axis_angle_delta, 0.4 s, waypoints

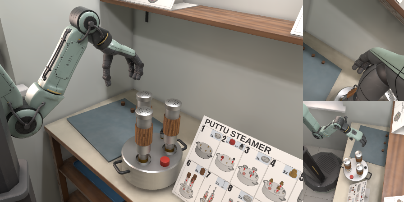R 217 -457 348, 0 -4 -100, 29 -95 4, 86, tips 20 3 148, 28 109 150, 5 108 150, -16 109 146. Base. Camera -640 -213 752, 80 -35 -49, -38 -92 3

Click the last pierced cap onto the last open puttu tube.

position: 1.5 0.1 -0.1; rotation: -0.10 -0.44 0.89 1.3; gripper: 8.6; thumb: 0.0 0.0 0.0; index: 0.0 0.0 0.0; middle: 0.0 0.1 0.0; ring: 0.0 0.0 0.0
base: 0.0 0.0 0.0
